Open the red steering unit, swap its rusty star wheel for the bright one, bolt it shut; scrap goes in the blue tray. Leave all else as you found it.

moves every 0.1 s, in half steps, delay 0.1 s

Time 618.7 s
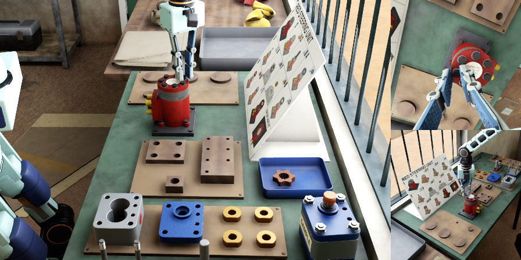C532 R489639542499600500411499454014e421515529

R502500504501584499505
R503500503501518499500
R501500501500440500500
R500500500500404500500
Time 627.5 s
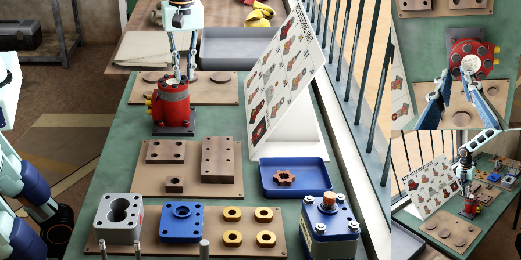C532 R490640543500600500410500456019e421516531

R500498500501414499489
R500500500501484499500
R500500500500560500500
R503500503500594500500
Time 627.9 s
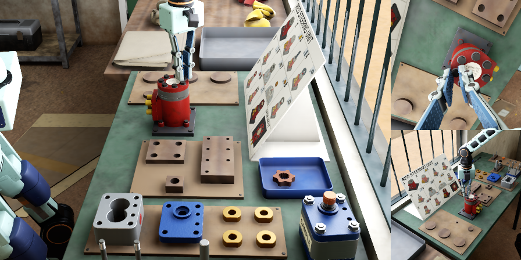C532 R489640542500600500408500460012e421515529

R503500503500590500506
R503500503500520500500
R501500501500444500500
R499500499500406500500
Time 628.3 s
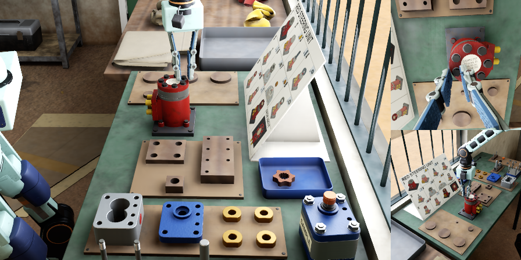C532 R490640543500600500410500457019e421516530

R499498499501412499490
R500500500500482500500
R501500501500560500500
R503500503500598500500
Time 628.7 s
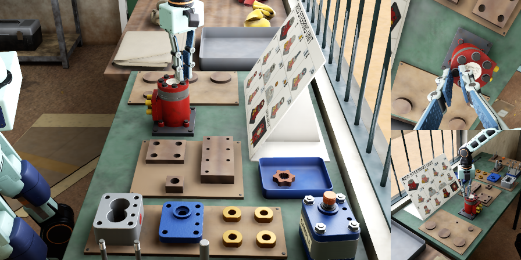C532 R489640542500600500408500460014e421515529

R503500503500588500505
R503500503500520500500
R503500500499444499500
R500500500500406500500
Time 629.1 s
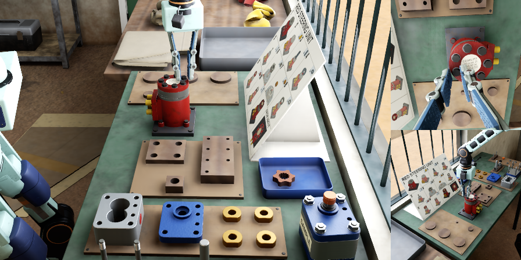C532 R490640543500600500406500466019e421516530

R500500500501412499489
R501500499500484500500
R499500499500560500500
R503500503500596500500
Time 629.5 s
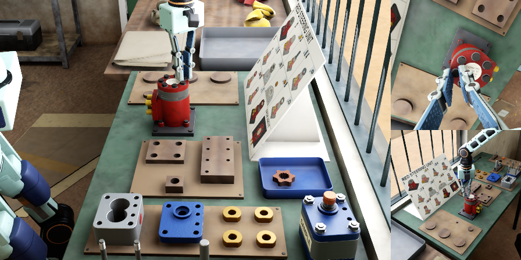C532 R489640542500600500412500452013e421515529

R503500503500590500506
R503498503500520500500
R501500501500442500500
R499500499500406500500
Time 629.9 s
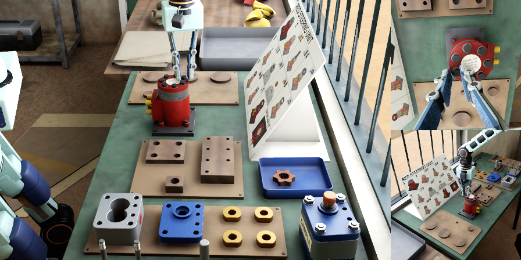C532 R490640542500600500406500465019e421516530

R500498500501412499490
R500500500501482499500
R503500500500560500500
R504500501500596500500
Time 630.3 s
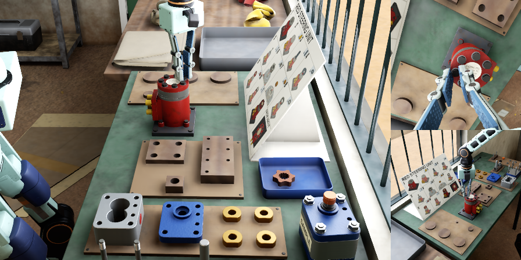C532 R489640542500600500408500460014e421515529

R503500503500590500505
R503500503499520499500
R503500500499442499500
R500500500500408500500
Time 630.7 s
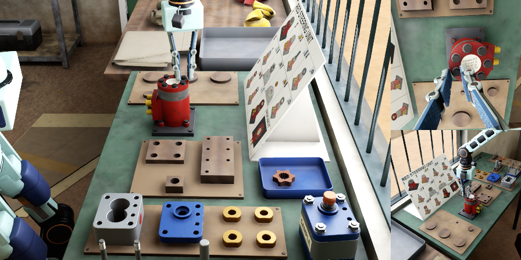C532 R490640542500600500410500456019e421515530

R501498499501414499489
R500500500500484500500
R497500500500560500500
R502500504500598500500
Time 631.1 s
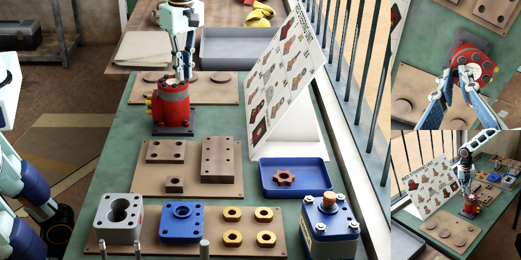C532 R489639542500600500408500460012e421515529

R502500504500588500506
R503500503500520500500
R503500503501444499500
R500500500500408500500
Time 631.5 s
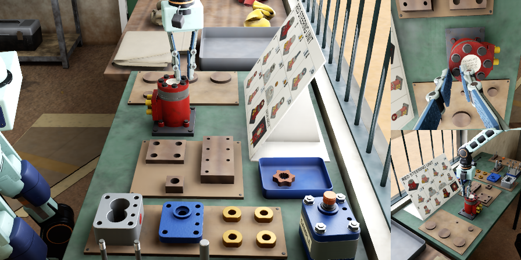C532 R490640542500600500410500456019e421515530

R499498499500414500490
R500500500500484500500
R500500500500560500500
R503500503500596500500
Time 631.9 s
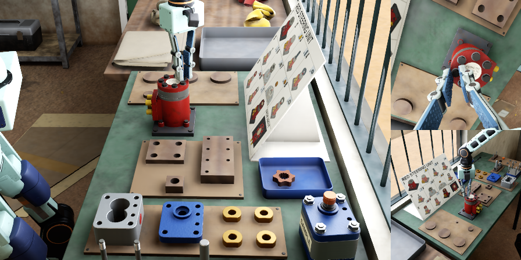C532 R489639542500600500408500460014e421515529

R503500503500590500505
R503500503500518500500
R503500503501442499500
R500500500501406499500
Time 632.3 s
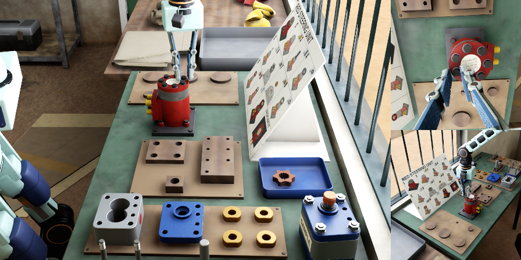C532 R490640543500600500406500466019e421515530

R500500497500412500489
R500500500500482500500
R500500500500562500500
R503500503500598500500
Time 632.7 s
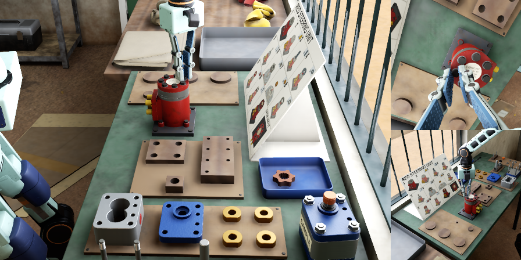C532 R489640542500600500412500452012e421515529

R503500503500588500506
R503500503500518500500
R501500501500444500500
R500500500500418500500
